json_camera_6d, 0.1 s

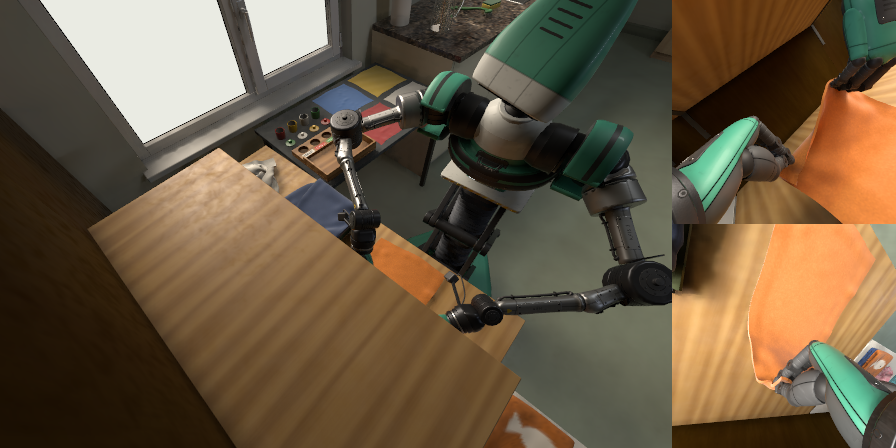R 25 186 854, -56 83 6, 66 40 64, 0, tips 15 42 124, 21 49 125, 5 51 125, -12 47 122, -28 49 110. L 168 301 777, -46 63 63, 84 8 54, 0, tips 12 -48 122, 21 -45 124, 5 -53 127, -12 -47 122, -28 -49 109. Base. Camera 949, -6 -58 -81
{"right": {"position": [0.025, 0.186, 0.854], "rotation": [-0.501, -0.396, 0.770, 0.660, 0.402, 0.635], "gripper": 0.000, "thumb": [0.015, 0.042, 0.124], "index": [0.021, 0.049, 0.125], "middle": [0.005, 0.051, 0.125], "ring": [-0.012, 0.047, 0.122], "little": [-0.028, 0.049, 0.110]}, "left": {"position": [0.168, 0.301, 0.777], "rotation": [-0.292, -0.770, 0.568, 0.841, 0.076, 0.536], "gripper": 0.000, "thumb": [0.012, -0.048, 0.122], "index": [0.021, -0.045, 0.124], "middle": [0.005, -0.053, 0.127], "ring": [-0.012, -0.047, 0.122], "little": [-0.028, -0.049, 0.109]}, "base": [0.000, 0.000, 0.000]}

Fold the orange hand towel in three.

{"right": {"position": [0.014, 0.206, 0.862], "rotation": [-0.500, -0.394, 0.771, 0.655, 0.410, 0.635], "gripper": 0.000, "thumb": [0.022, 0.086, 0.096], "index": [0.018, 0.023, 0.111], "middle": [0.005, 0.038, 0.118], "ring": [-0.012, 0.047, 0.122], "little": [-0.028, 0.048, 0.110]}, "left": {"position": [0.156, 0.323, 0.784], "rotation": [-0.289, -0.769, 0.570, 0.835, 0.090, 0.544], "gripper": 0.000, "thumb": [0.022, -0.084, 0.098], "index": [0.018, -0.023, 0.111], "middle": [0.005, -0.036, 0.118], "ring": [-0.013, -0.047, 0.122], "little": [-0.028, -0.049, 0.109]}, "base": [0.000, 0.000, 0.000]}
